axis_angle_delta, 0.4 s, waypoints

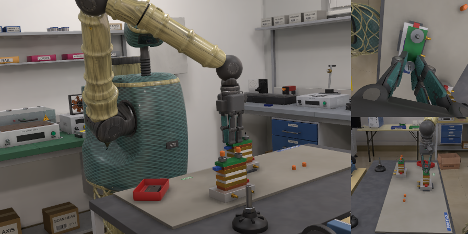R 542 -5 129, 0 0 -100, 99 -16 0, 19. Camera 1482 -972 410, -78 61 -15, 62 78 -6

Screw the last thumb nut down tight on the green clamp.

position: 0.1 0.0 0.1; rotation: 0.01 0.01 -1.00 1.5; gripper: 4.2
